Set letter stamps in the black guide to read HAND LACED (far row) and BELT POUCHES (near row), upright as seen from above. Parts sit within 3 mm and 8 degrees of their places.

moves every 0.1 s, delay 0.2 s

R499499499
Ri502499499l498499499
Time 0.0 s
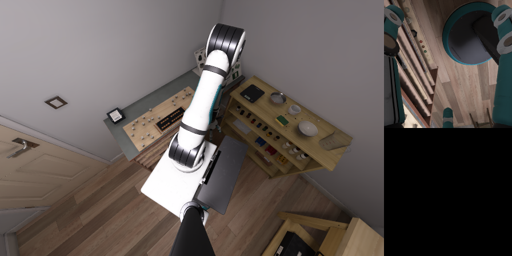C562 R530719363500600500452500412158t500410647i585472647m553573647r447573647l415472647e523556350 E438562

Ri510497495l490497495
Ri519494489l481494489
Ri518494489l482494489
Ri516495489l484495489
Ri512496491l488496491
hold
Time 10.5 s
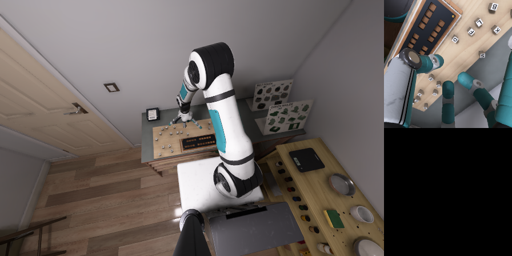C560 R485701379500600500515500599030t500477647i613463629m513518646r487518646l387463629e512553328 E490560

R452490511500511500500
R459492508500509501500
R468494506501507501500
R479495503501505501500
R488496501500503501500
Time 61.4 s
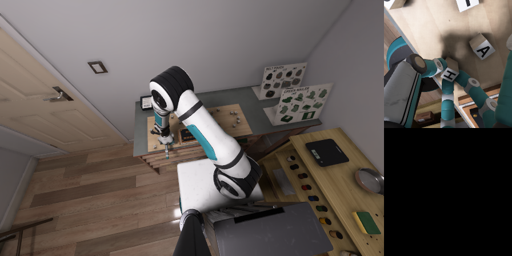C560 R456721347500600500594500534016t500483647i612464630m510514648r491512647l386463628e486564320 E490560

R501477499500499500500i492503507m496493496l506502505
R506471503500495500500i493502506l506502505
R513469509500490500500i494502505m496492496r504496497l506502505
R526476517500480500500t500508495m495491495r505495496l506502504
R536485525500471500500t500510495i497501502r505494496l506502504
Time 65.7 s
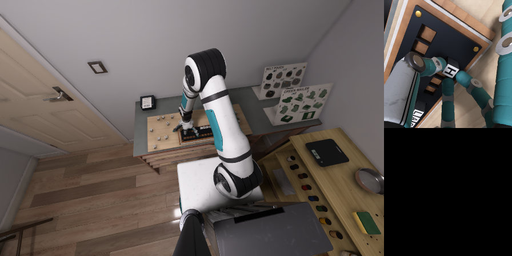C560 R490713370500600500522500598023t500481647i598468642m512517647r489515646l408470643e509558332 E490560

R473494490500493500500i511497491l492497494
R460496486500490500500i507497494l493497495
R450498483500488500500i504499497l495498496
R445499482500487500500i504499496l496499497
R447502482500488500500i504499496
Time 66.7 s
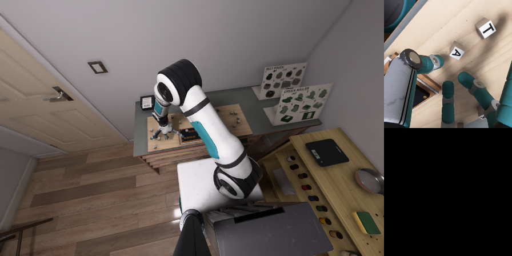C560 R453711360501600500492500600029t500477647i613464629m513519646r487518647l388464630e491561322 E490560

R501505500
hold
R501499499
hold
hold
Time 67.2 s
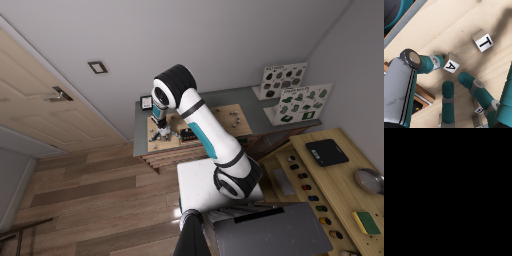C560 R451715359500600500491500600029t500477647i613464629m513519646r487518647l387463629e488565322 E490560

R501502500
R501506501t500502500m499499500r501499500
R501510501t500501500m500499500r500499500
R501511500t500504498i498500502m498497499r502497499l501501501
R501508499t500501500i500499500m500499500r501499500l500501500
R501504499t500504500m498497500r502497500l500500499
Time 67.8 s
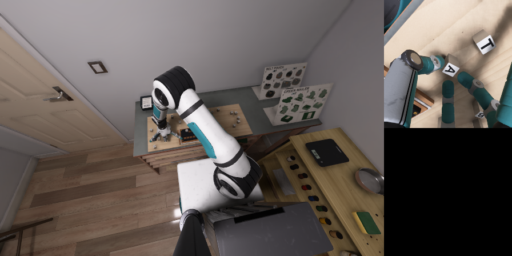C560 R451719359500600500491500600027t500479647i613464629m513518646r487518646l387463629e487567324 E490560

Rt500506501i501500499m496495501r502497501l499499499
R501500499t500504500m497496500r503496500
Rt500505500m497496500r503496500
R501499499t500500499m500500499r503495500
R501497499t500503498i499500501m498496498r501498499
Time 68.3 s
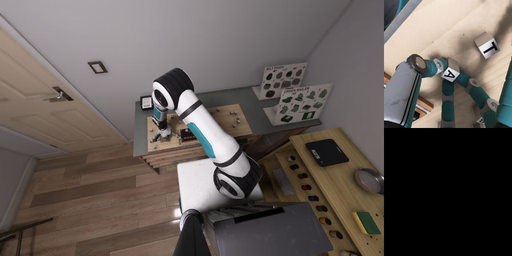C560 R451721359500600500491500600018t500484647i613463629m510514647r490514647l386463628e486569324 E490560

R501494500t500507496i496501504m496493496r503497497l503501503
R501486500t500508496i494502505l507502506
R502477500i494502505l507503506
R507470500500501500500i494502505l506502505
R513469503500503500500i494502505m495493496r502497498l506502505
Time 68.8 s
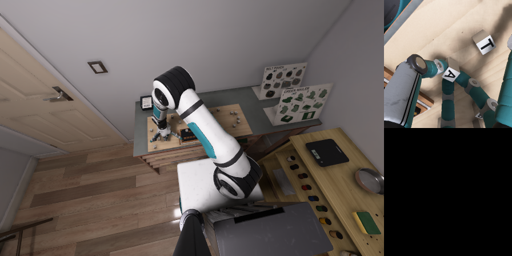C560 R451717359500600500491500600014t500485646i609465633m510514647r492511646l391464633e487567323 E490560

R525476506500505500500t500508496i494502505m494492495r503496497l506502505
R536485510500507500500t500509495i494502504m494491495r503495497l506502504
R546492512500509500500i495502504l503501502
R551496514500510500500i496501503r503496497l501501501
R554499514500511500500i496501502l504501502
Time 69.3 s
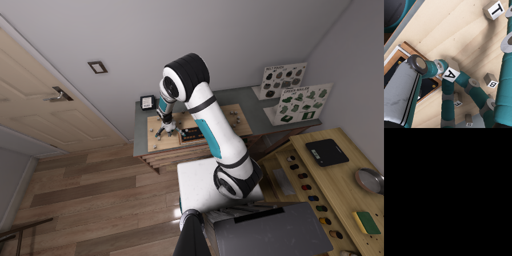C560 R463705363500600500499500600014t500485646i600467640m509514647r492511645l400468640e496556322 E490560

R553500514500510500500i500500499l503501502
R548501512500509500500
R541502510500508499500i497501501r504497498l502501501
R529504508500506499500i494502504m495490495
R518508505501504500500
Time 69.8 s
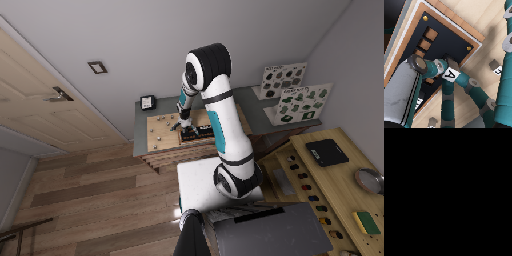C560 R489706370499600500517501598014t500486646i598468641m509514647r492511645l403469642e510553327 E490560

R509513502i495502503m495490494l502500501
R504515499i499501500m494490494l503501501
R501512499500500499500
R501508499i499500500l502501501
Ri498500501l503501501
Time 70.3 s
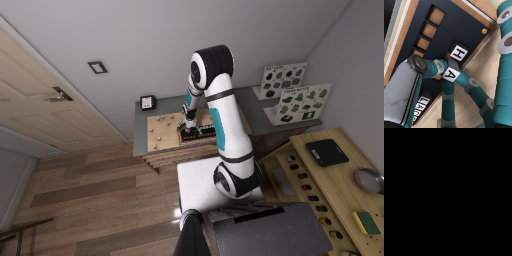C560 R496712372500600500522500598014t500486646i591471645m510513647r492511646l407470644e513556332 E490560

R501500499
hold
hold
R500500499500498500500
R500500500500497500500
R500500500
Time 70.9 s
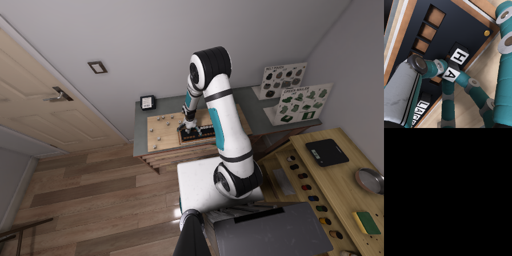C560 R496714372500600500522500598014t500486646i589471645m510513647r492511646l411471645e512558333 E490560

R501500499
hold
R501501499
R501502499
R501503499
